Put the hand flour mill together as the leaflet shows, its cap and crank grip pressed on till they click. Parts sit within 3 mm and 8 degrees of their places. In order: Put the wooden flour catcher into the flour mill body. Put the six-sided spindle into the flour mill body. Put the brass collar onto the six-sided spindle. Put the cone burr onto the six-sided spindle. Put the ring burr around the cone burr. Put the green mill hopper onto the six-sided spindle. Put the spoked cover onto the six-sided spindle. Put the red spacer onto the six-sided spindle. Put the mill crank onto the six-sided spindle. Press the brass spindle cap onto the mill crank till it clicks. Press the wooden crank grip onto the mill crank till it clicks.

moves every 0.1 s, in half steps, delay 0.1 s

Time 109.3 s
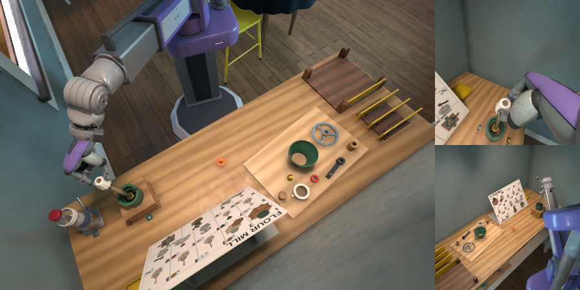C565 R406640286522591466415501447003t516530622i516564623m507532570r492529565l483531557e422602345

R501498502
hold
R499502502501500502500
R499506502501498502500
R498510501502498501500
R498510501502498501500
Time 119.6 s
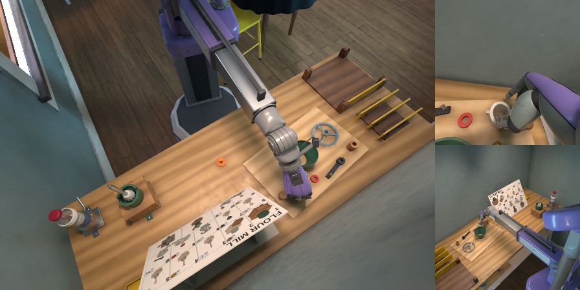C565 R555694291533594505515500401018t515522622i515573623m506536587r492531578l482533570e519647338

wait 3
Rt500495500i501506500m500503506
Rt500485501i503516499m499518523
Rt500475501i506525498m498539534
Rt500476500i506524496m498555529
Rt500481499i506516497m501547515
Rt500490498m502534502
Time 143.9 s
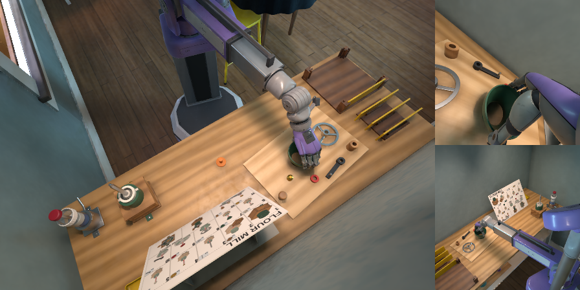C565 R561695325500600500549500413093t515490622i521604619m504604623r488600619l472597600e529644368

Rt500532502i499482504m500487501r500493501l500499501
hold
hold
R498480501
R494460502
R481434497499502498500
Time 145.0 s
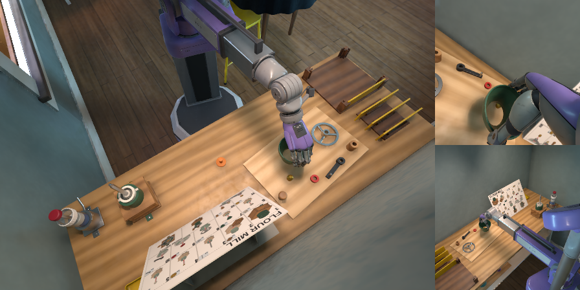C565 R546677321500600499542499409093t515489622i521603619m503603623r488599619l472596601e520630366

R390456473500516500500
R389458471501516502500
R391456473501516502500
R391456473500516500500t497532502i499484504m502489501
R390456473500516500500
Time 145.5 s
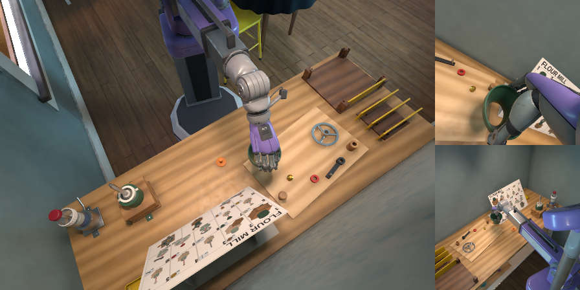C565 R520667314500600500529500404093t515489622i521603619m504603623r488599619l472596601e500621363

R389456471500516500500
R389456471499516502500
R390456473499516502500
R390458473501516502500
R391456473500516500500t500532502i499485503
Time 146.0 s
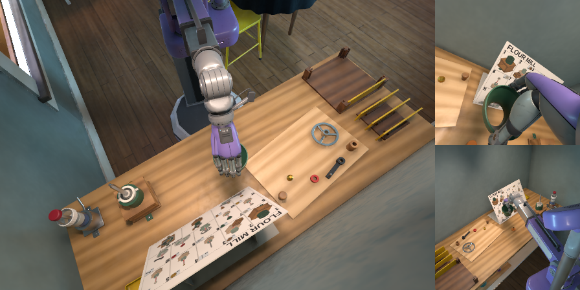C565 R490656306500600500515500401093t513488621i521602620m504603623r488599619l472596601e476611357

R391456473500516500500
R391456473499516502500
R391458473499516502500
R391458473500516500500
R391456473500516500500t501532502m500489501
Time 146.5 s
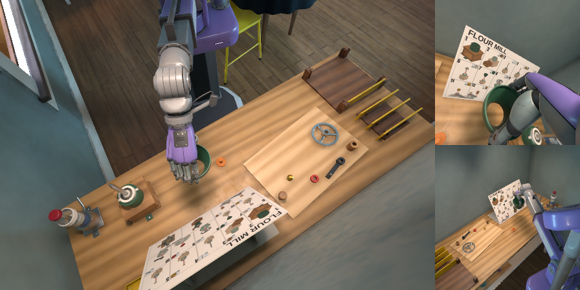C565 R463646299501600500501500400093t514488621i521602620m504603623r488599619l472596601e457602351

R391456473501516502500
R392456475501516502500
R392456475498516501500
R392458475498516501500
R391456473501516502500
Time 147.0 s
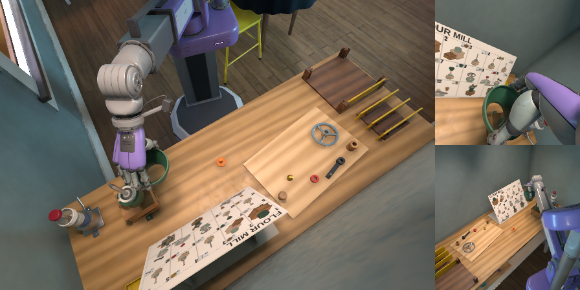C565 R438636293501600500488500401093t515488621i521602620m504603623r488599619l472596601e441595346

R393456472501516502500
R394458474499516502500
R399472477498514501500
R412490480500512500500t500531502i498486503m501489501
R445522488500508500500
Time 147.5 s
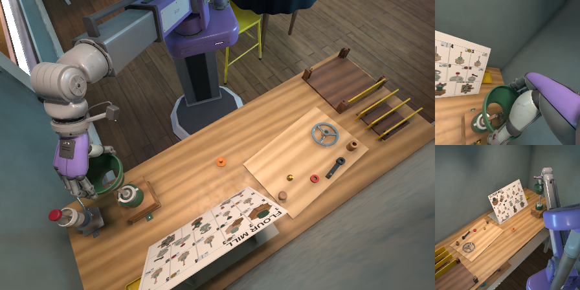C565 R412628286501600500476500403093t515488621i521602620m504603623r488599619l472596601e422586338

R478552495
R496566501
R501566502
R501564502
R501566502
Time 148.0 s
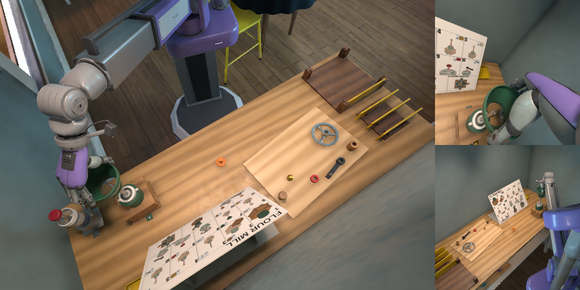C565 R407641285501600500473500404093t515488621i521602619m504603623r488599619l472596601e416596336

R501564502
R501562502
R501554504
R499542502
R499522502
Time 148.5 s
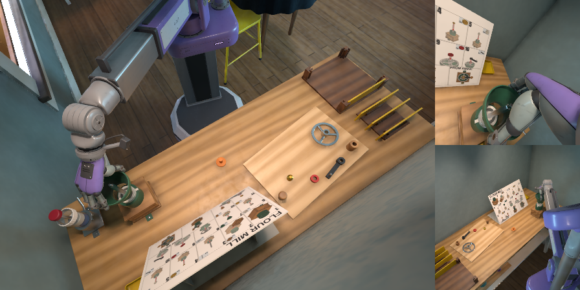C565 R407658285501600500473500404093t515488621i521602619m504603623r488599619l472596601e417612337

hold
R501498502
Rt499530502i499487503r500492502
hold
hold
hold
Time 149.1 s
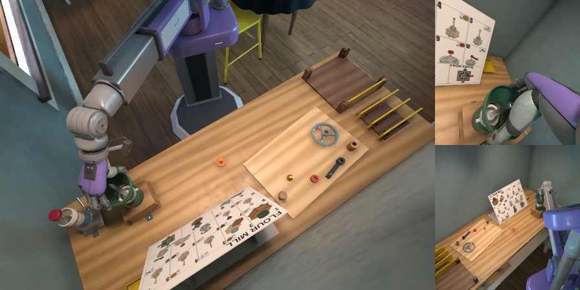C565 R407660285500600500473500404093t515488621i521602619m504603623r487598619l472596601e417614337

R501496504
hold
hold
R501498502
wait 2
R501498502
R501504502t498529502m501488501r501493501
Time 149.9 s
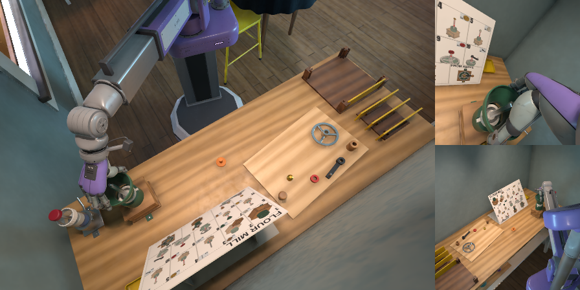C565 R408660285500600500473500404093t515488621i521602619m504603623r487598620l472596601e417614337

R501506502
R501508502
R501506502
R501506502
R501504502
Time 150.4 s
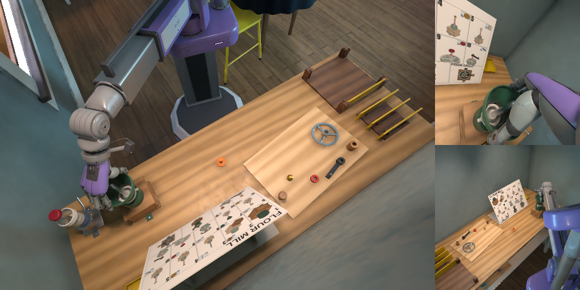C565 R408662285500600500473500404093t515488621i521602619m504603623r487599620l472596601e417616337

R501502502
R499502502
R499502502
R499502502t497529502r501492502
R501504502
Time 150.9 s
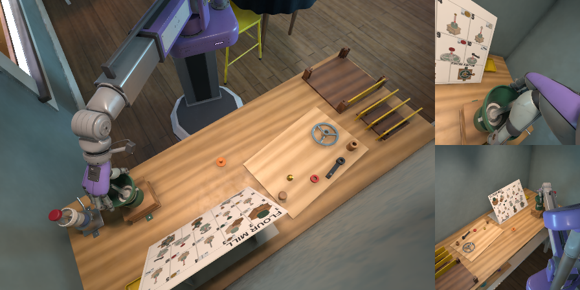C565 R408663285500600500473500404093t515488621i521602619m504603623r487599620l472596601e417617337

R501506502
R501506502
R501506502
R501506502
R501504502
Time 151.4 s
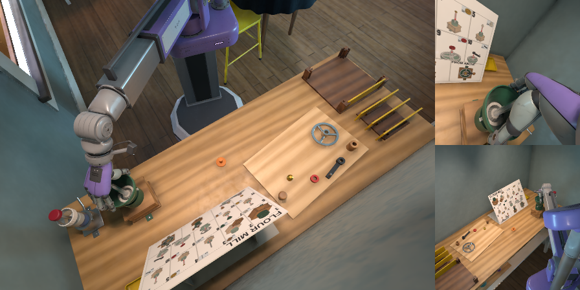C565 R408665285500600500473500404093t514488621i521602619m504603623r488599620l472596601e417619337

R499502502
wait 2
Rt499514502i499494502m501494501r501496501
R499500504t499500500i499500500m499500500r499500500
Rt500499500i500501500m500501500r500501500
R501500504t500499499l500501500
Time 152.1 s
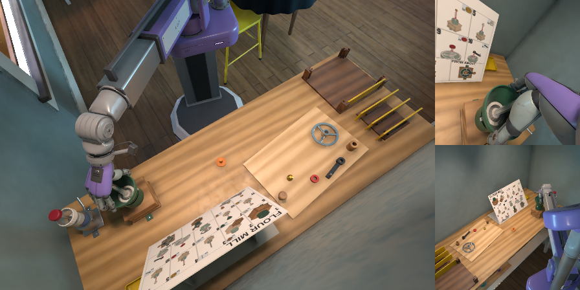C565 R408666285500600500473500404093t515488621i521603619m504603623r488600620l472596601e417619337

R501498504i501500500m500501500r500501500l500501499
R502496506t500499499i500501500m500501500l500502499
R501486504t496496497i500506497m500505497r500502500l500504498
R501470504t500492495i499511493m500510494r501509497l501509495
R501448502t503492496i500510493m500510494r501515493l500513491
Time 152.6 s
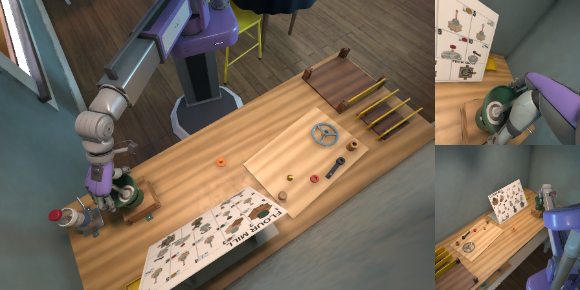C565 R408664286500600500473500404093t513482618i521610616m504610620r487604619l472601599e417617338

R499432502t501496498i500505496r500512494
R499424502t500499500
R499426502t499501500
R501442502r500501499l500501499
R501460502
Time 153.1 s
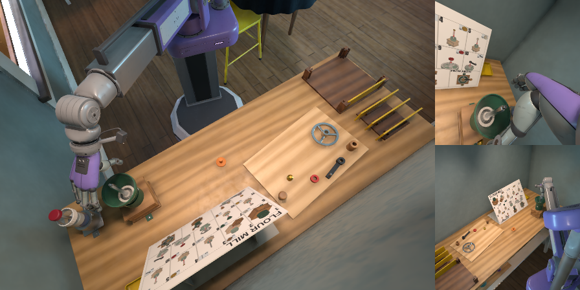C565 R408647286500600500473500404093t515479616i521615612m504616616r488616613l472611591e417603337

hold
R501492502
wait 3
R498498501i500499501
Rt500502502i501497502m501498501r500493503l500499501
Rt502506504i502493505m502495503r499463506l500484510
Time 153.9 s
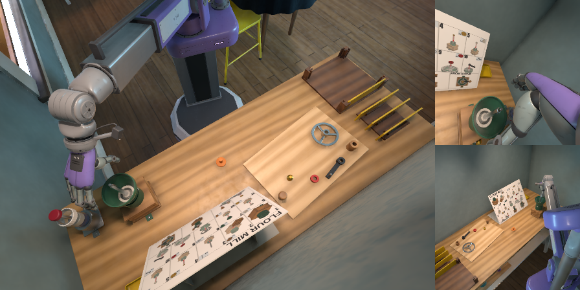C565 R408645286500600500473500404093t515479616i521615612m504616616r488617613l472612591e417601337

Rt500509505i502491505m502491505r501433492l504450511
Rt500509504i502491504m502491505r503429473l508430491
Rr504450461l510439472
Rl507467469
Ri500500501m500499501
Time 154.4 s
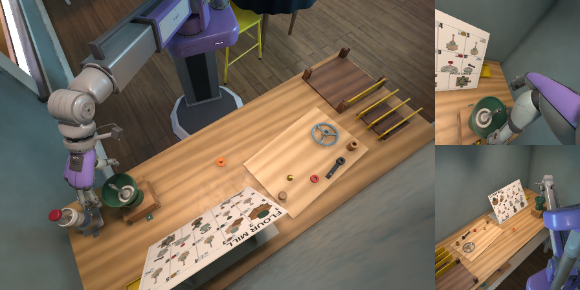C565 R408645286500600500473500404093t515489621i524604618m506606622r490538594l478543590e417601337

Rr501499495
Rr500499498l501499497
R501488502t500505500i500497501m500495500r500499498
R501470504t500509500i500494502m500492500l501500499
R521466511500498500500t500511500i500491503m500489500r500500499
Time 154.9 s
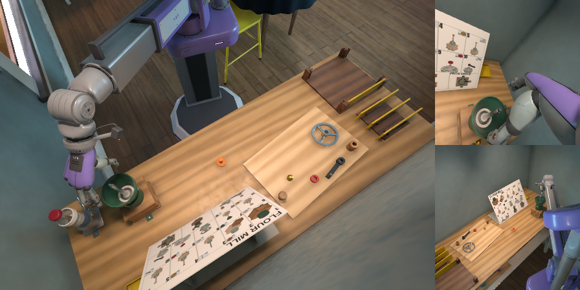C565 R408644286500600500473500404093t515491622i524603619m506605623r491531579l481532571e417601337

R553478521500494500500t500511500i500491502m500489500
R585500531500490500500t500511500i500490502m500489500
R601516538500488500500t500511500i500490501m500489500
R610526541500488500500t500510500i500490501m500489500
R608528542500488500500t500507500i500490500m500489500
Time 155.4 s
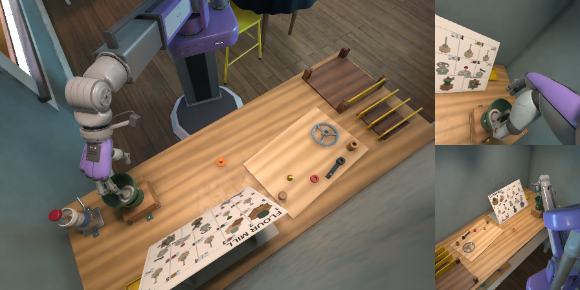C565 R425642292500600500480500402063t515509622i524588623m506586623r491531578l482532571e433600345

R610530541500488500500t500505500i500493500m500495500
R606528540500488500500t500505500i500494500m500495500
R606528540501488498500t500506500i500495500m500496500
R608528540501488498500t500498500r500500499l501500500
R608528540501488498500t500508498i499491499m500492498r500499496l501499497
